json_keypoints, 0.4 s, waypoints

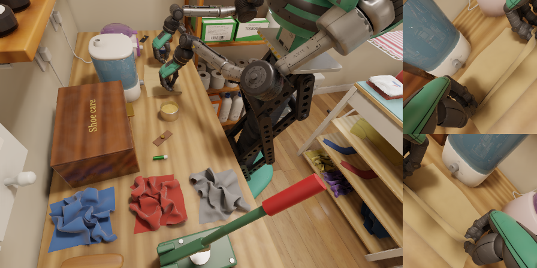R 410 -335 40, -17 -4 -98, 96 22 -18, 0, tips 15 44 121, 20 57 125, 4 54 124, -13 51 122, -28 53 109. L 401 -133 40, -17 3 -99, -96 20 17, 0, tips 17 -50 121, 23 -55 125, 4 -54 125, -13 -49 122, -28 -51 109. Base. Camera 492 596 614, -21 -59 -78, -97 22 10
{"right": {"points": [431.1, -329.4, 158.3, 400.9, -337.0, 42.0, 420.0, -332.5, 38.5], "thumb": [14.8, 44.3, 121.5], "index": [20.4, 56.9, 125.0], "middle": [4.4, 54.4, 124.4], "ring": [-12.7, 50.8, 121.6], "little": [-28.0, 53.1, 109.4]}, "left": {"points": [421.6, -137.3, 158.0, 391.8, -131.1, 41.4, 411.1, -135.2, 38.0], "thumb": [16.6, -49.8, 120.7], "index": [23.0, -55.1, 125.4], "middle": [3.8, -53.8, 124.9], "ring": [-12.6, -49.1, 121.5], "little": [-27.6, -50.8, 109.1]}, "base": [0.0, 0.0, 0.000]}

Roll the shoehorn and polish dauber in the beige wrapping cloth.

{"right": {"points": [440.8, -329.4, 147.0, 410.6, -336.9, 30.6, 429.8, -332.5, 27.1], "thumb": [17.8, 63.3, 112.3], "index": [19.8, 42.4, 119.1], "middle": [4.5, 48.7, 121.7], "ring": [-12.7, 51.5, 121.7], "little": [-27.9, 53.5, 109.4]}, "left": {"points": [430.7, -135.9, 146.5, 401.3, -129.5, 29.9, 420.6, -133.5, 26.5], "thumb": [18.5, -65.6, 112.2], "index": [19.8, -40.4, 119.4], "middle": [4.5, -46.9, 121.5]}, "base": [0.1, -0.1, 0.000]}
